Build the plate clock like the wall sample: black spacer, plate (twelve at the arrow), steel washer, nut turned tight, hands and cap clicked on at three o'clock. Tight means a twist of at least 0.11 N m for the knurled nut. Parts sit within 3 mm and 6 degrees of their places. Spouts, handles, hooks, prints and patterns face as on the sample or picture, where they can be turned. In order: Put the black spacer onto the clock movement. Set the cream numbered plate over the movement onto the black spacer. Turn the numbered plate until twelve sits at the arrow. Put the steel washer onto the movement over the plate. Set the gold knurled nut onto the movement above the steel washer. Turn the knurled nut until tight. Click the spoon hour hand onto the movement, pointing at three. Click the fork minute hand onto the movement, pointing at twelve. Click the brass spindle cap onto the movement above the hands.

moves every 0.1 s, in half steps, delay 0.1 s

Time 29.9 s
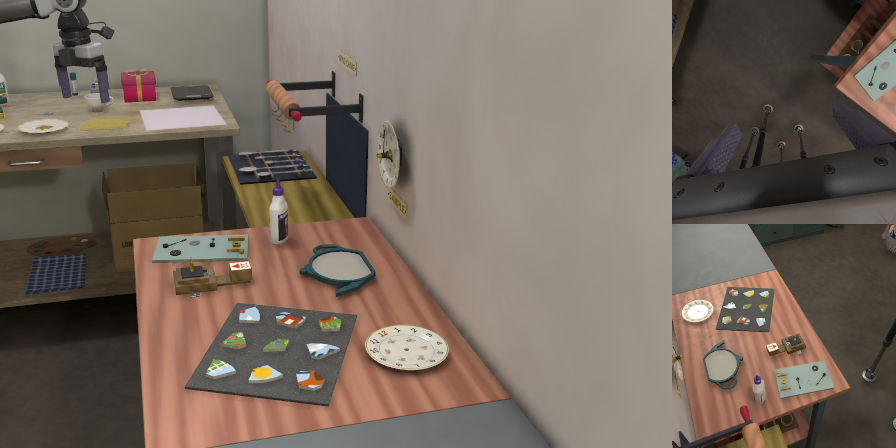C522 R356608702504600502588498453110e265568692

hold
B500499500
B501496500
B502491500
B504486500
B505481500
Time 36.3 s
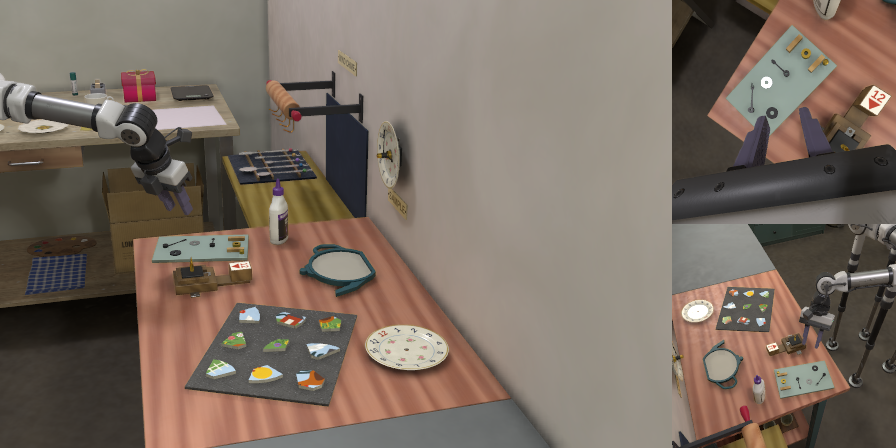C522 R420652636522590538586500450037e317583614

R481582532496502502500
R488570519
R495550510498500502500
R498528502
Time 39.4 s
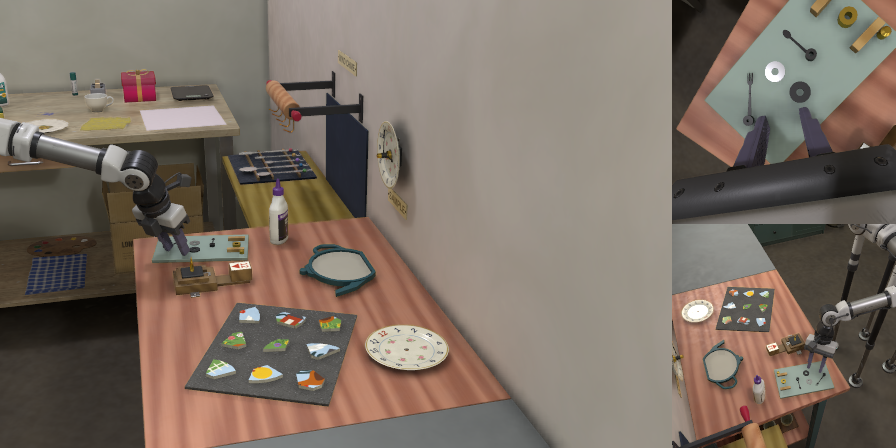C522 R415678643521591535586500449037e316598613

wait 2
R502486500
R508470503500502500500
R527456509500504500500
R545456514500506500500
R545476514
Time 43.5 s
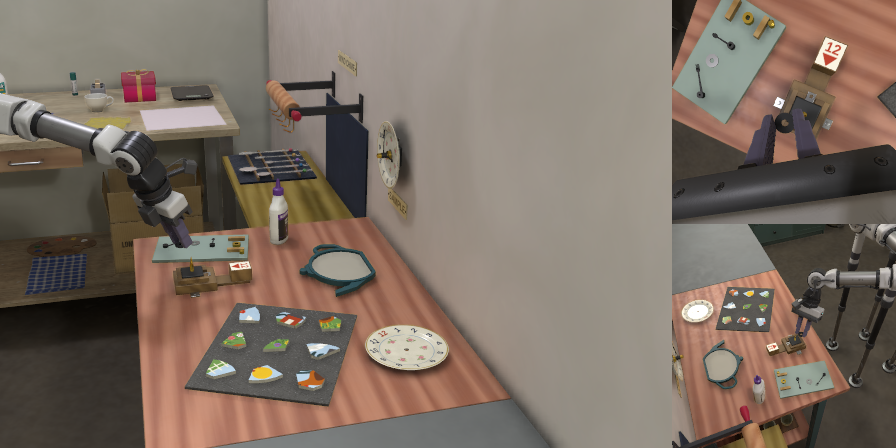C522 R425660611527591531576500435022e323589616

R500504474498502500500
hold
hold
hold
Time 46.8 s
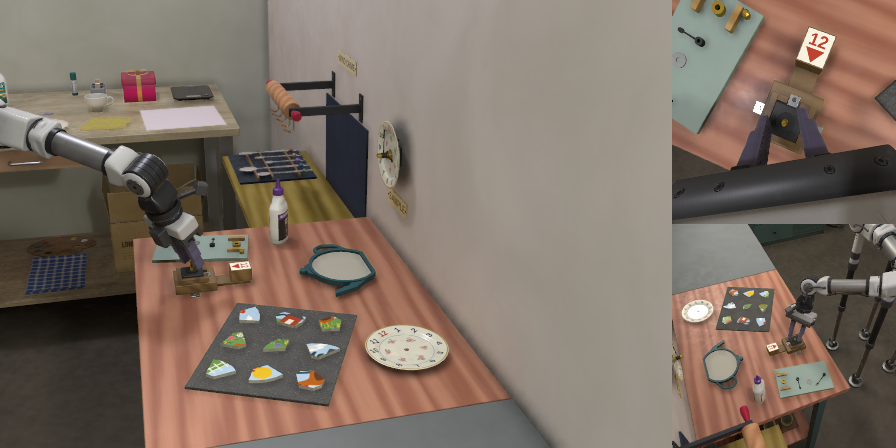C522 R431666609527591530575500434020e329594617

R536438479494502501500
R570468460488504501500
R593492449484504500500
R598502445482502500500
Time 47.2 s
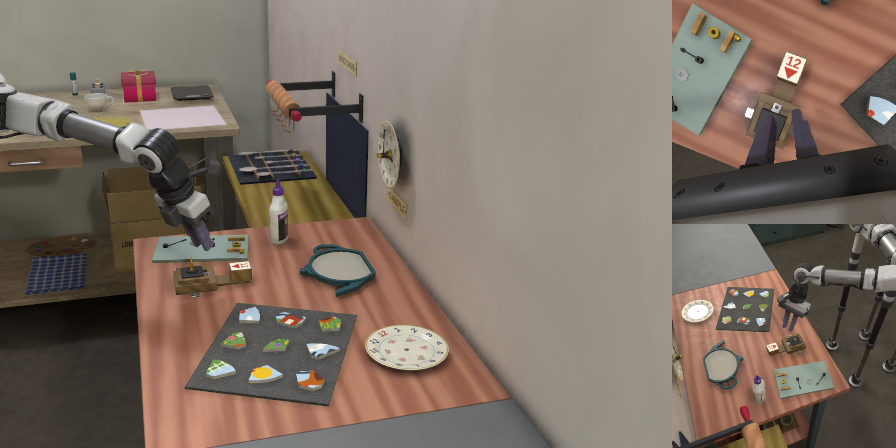C522 R442657603527593524574496432020e341591619

R598506445482502500500
R600508445482504500500
R600510445482504500500
R598510443482504500500
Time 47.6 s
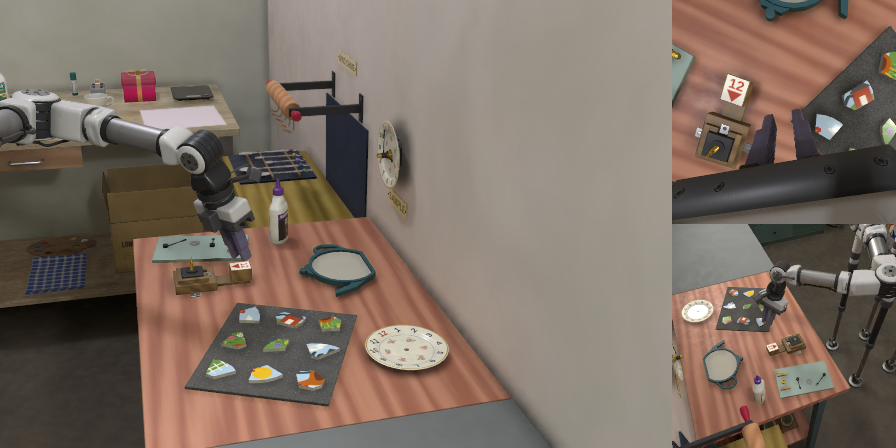C522 R462659592527596511572488432020e362596618

R598510445484504500500
R598510445484504498500
R598512445484502498500
R598514445482502498500
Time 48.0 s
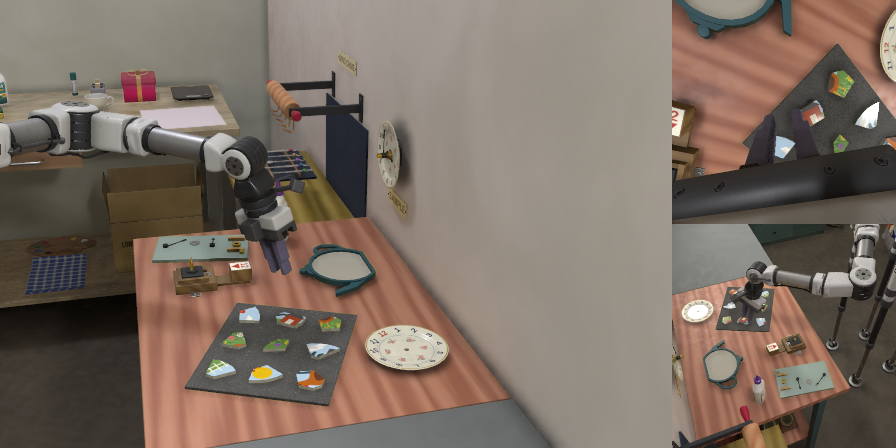C522 R480661582527596501571481432020e376599614

R598514445482502500500
R598516445482504500500
R598518445484504498500
R595520447484502498500
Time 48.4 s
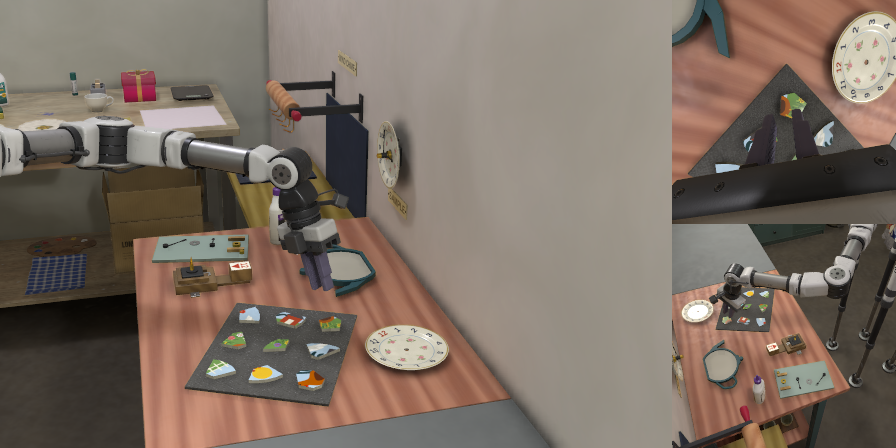C522 R500664570526596488570473434020e395603605

R589522450484502498500
R581524455486502499500
R559526467488502497500
R536522479
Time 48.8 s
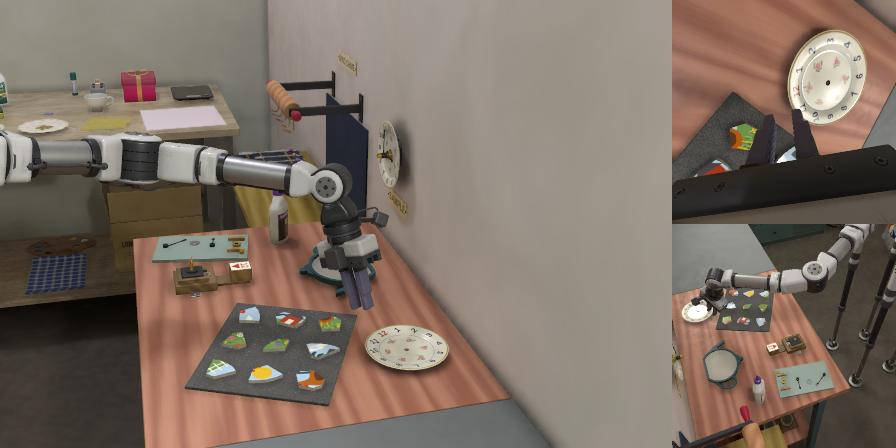C522 R517669560525594478569466436020e411607591

R515512493496500498500
hold
hold
R500500502
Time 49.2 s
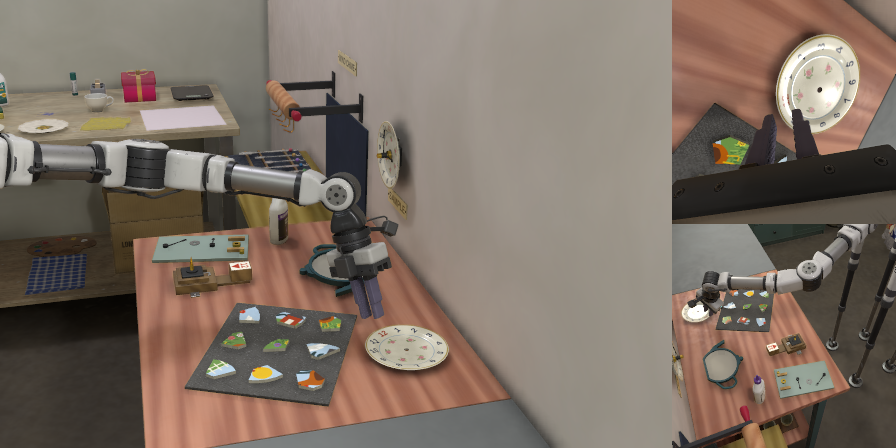C522 R520671559526593475568464436020e415608587

hold
R502508500
R508520497
R511532495
R513536493
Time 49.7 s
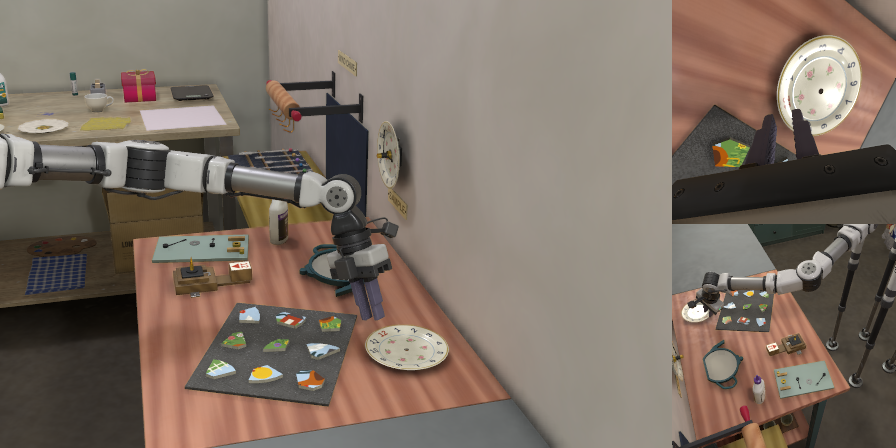C522 R521674558526593475568464436020e416610585

R511532495
R506526497
R502518498
hold
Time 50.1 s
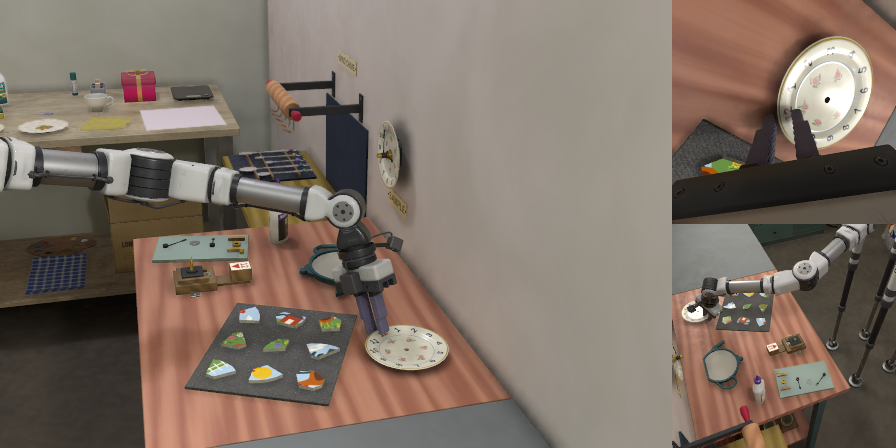C522 R522679557526593475568464436020e417612582

hold
hold
Re498512496
Re499524492
R500508500500500500480
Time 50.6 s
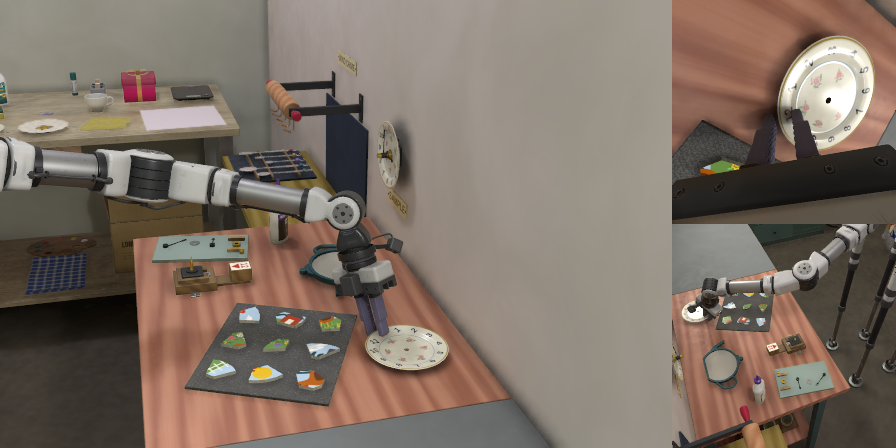C522 R522679557526593475568464436020e417614581

R502506498e503520490
R507502495
R507500493
hold
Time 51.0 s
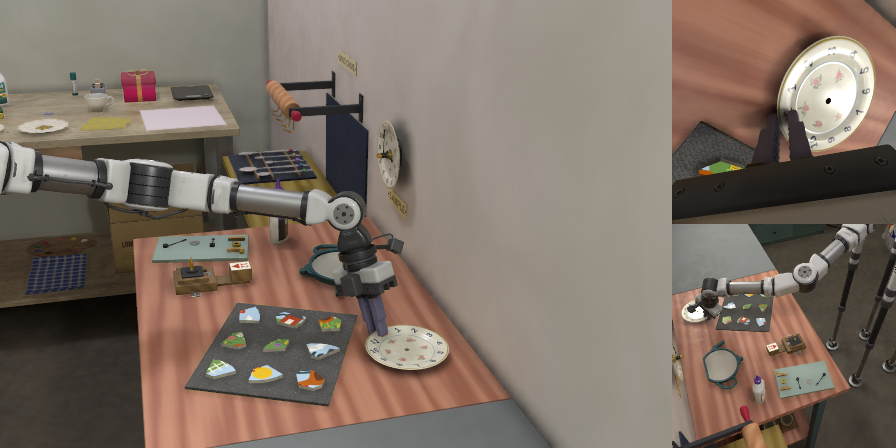C522 R523679557526593475568464436011e417616580

hold
hold
R500504500498500500500
R500498500495500493500
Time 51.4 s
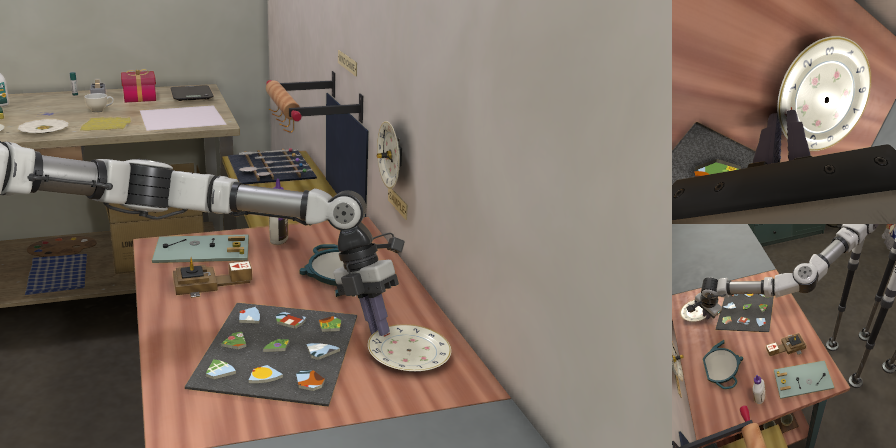C522 R523679556528593474567462437009e417616580

R498490502487500487500
R498480502480500478500
R498478502476500476500
R500474502474498473500
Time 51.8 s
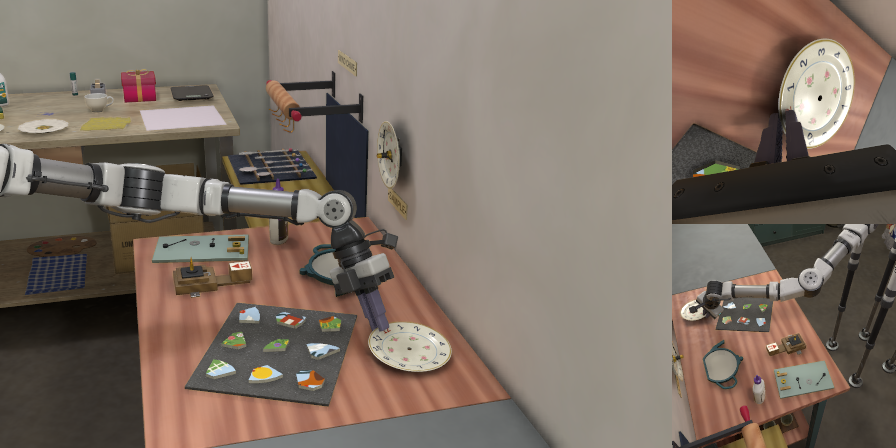C522 R523676556539584463561446442006e408622587

R502472502475498471500
R500472504475500471500
R500472504475500471500
R500472504473500471500
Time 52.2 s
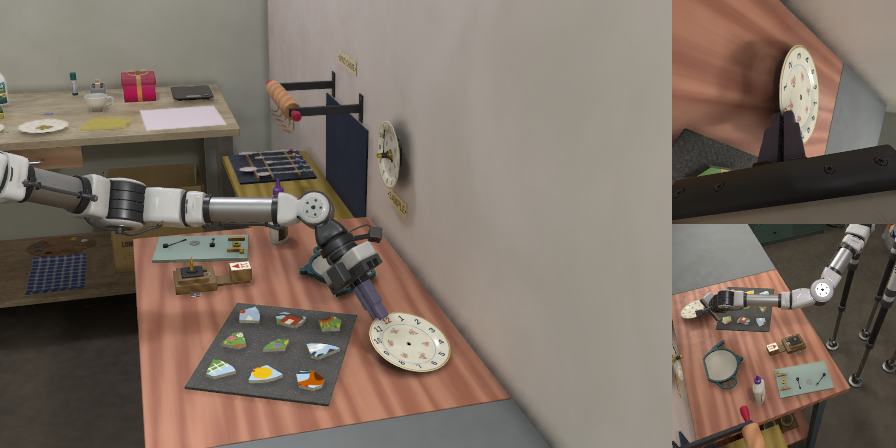C522 R523670556554567449548425454002e399632589

R498462502471500469500
R493454505471498469500
R481448510473496469500
R466448521475494471500
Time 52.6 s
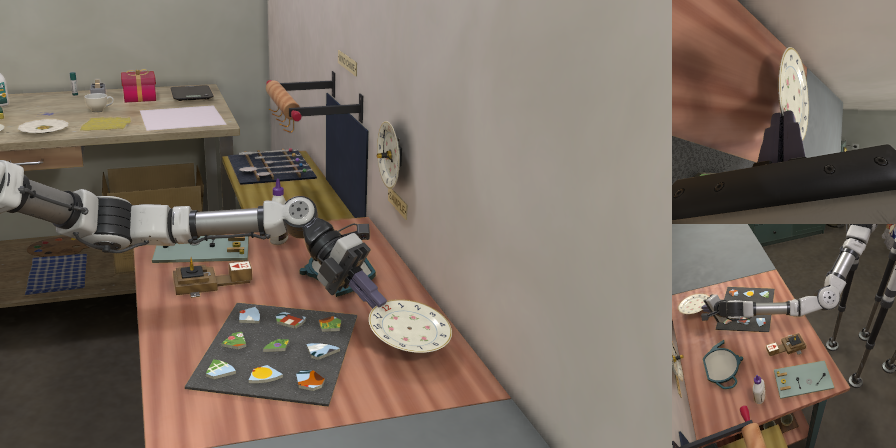C522 R523663557566543439532410471002e392641587

R445454529482494478500
R426464537491492489500
R414472542496490496500
R409480548498490500500
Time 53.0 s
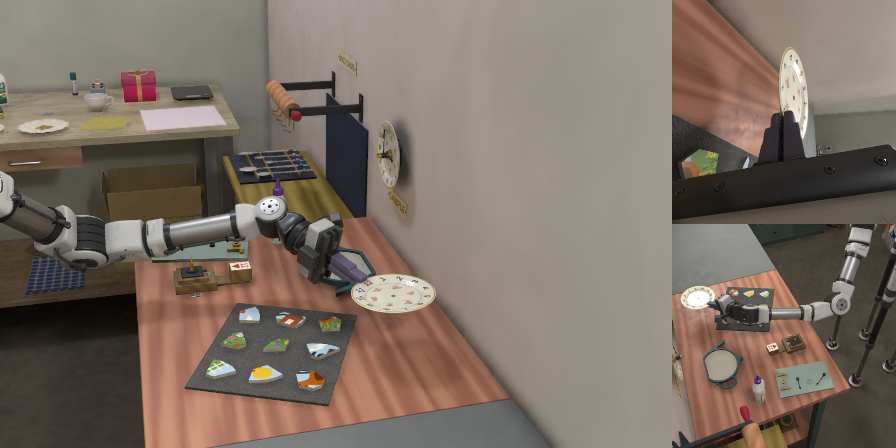C522 R513655562573529438522404481002e380649587

R407486547500492500500
R405492547500492500500
R405494547500490500500
R405496547500490500500
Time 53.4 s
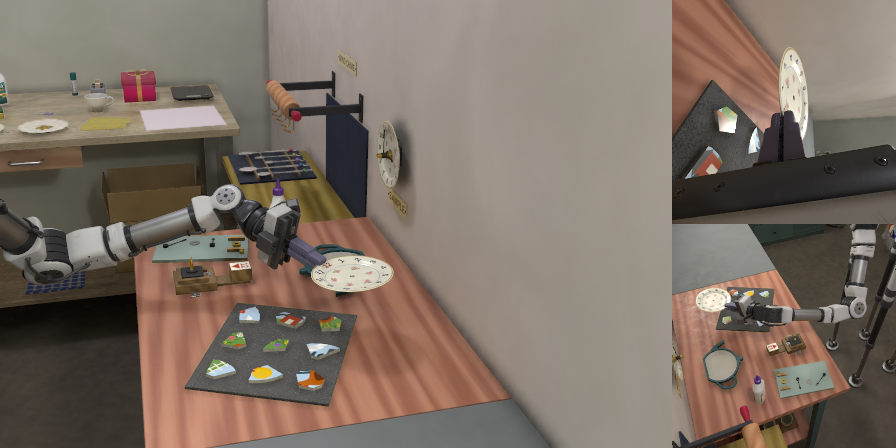C522 R492652573578528444522404484002e358657585

R407498547500490500500
R405502547500492500500
R405504547500490502500
R405506547500490502500
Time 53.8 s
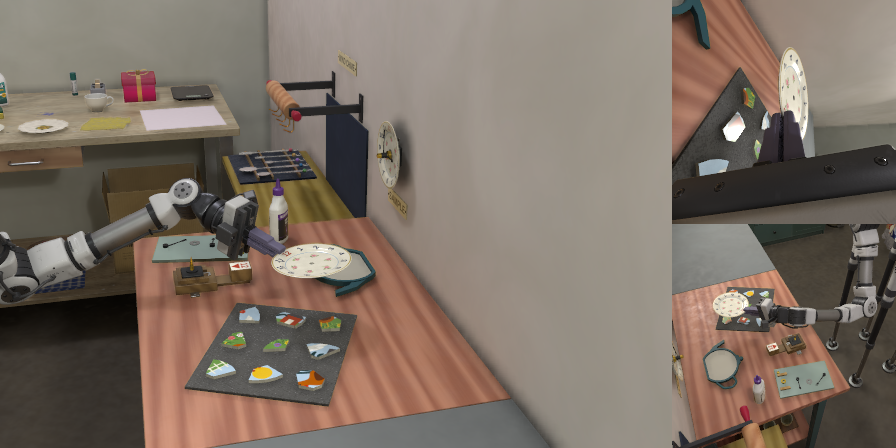C522 R475651581582528449523404485002e347662579

R407506547498490500500
R407508547500492500500
R405510547500492500500
R405510547500490502500
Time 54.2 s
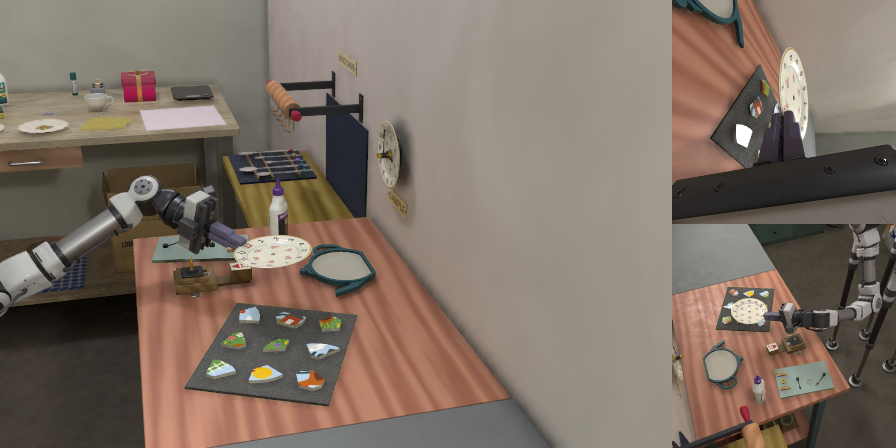C522 R454652592586528456525404487002e334668566

R405512547498490500500
R407514547500490500500
R407516547500490500500e488512457
R405516547500490502500e496510461
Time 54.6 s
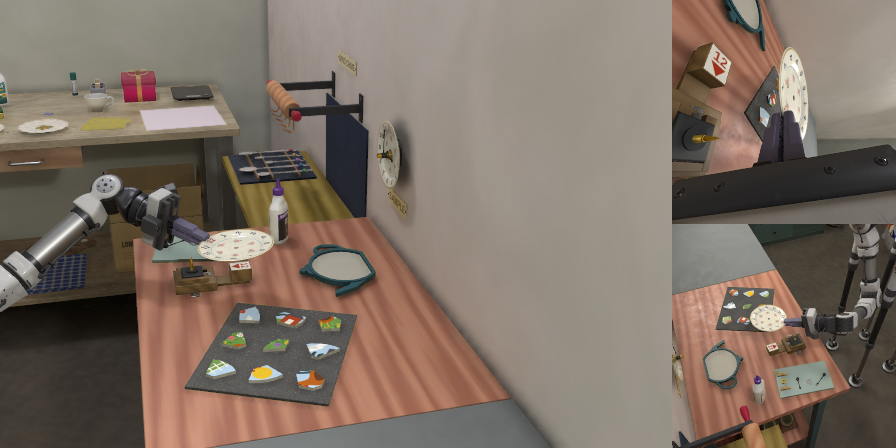C522 R438654601588527462525404489002e331670559

R409518546498492502500
R418520542498492500500
R437518532500494500500
R458512522500496500500
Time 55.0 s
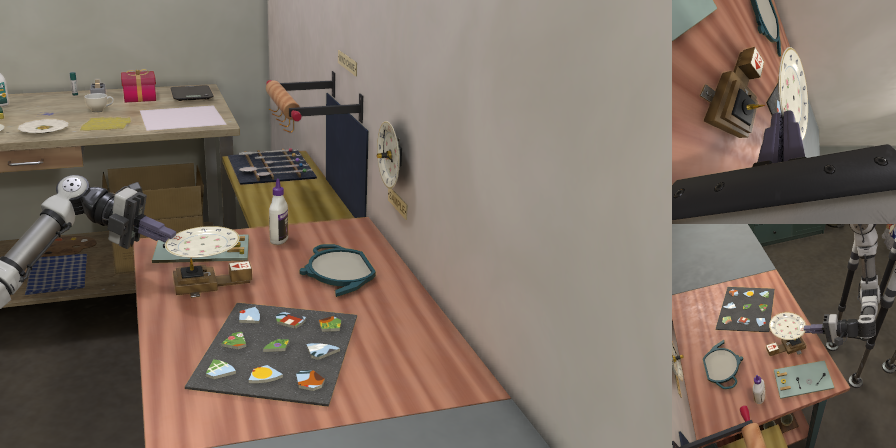C522 R418657611591527469526404491002e329672552

R479506510
R492504503
R498502500
R500500500
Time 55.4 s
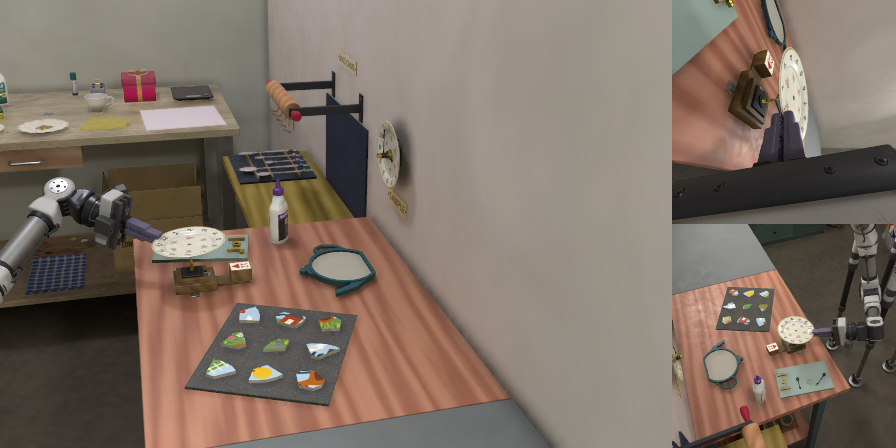C522 R414658613591528470527404491002e328672552

hold
R500502500
R502510500498498498500
R504520500498498496500
R504524500499500494500
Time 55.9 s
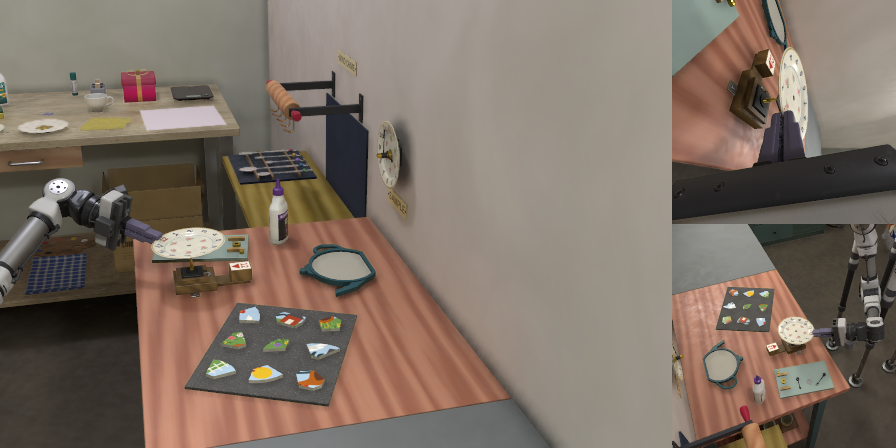C522 R414660613591527470526404492002e329673550

R500526500
R498528500
R498530500
R498524500
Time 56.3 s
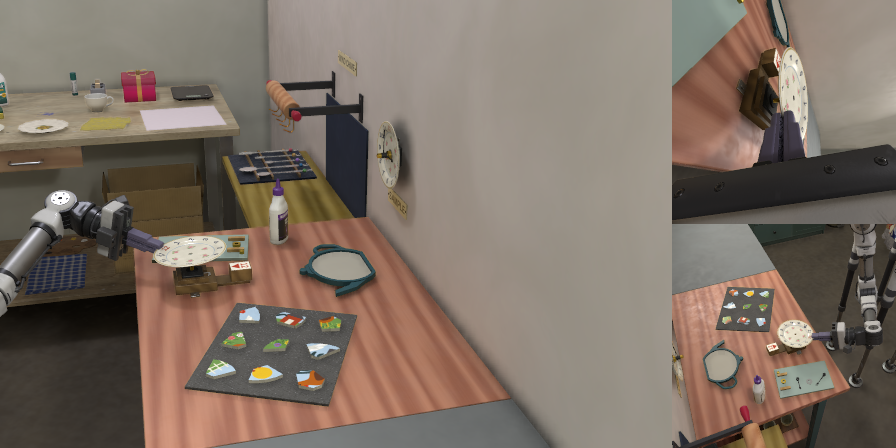C522 R414666613592526470524403492002e332674548

R498516502
R498510502
R498510502
R500508500
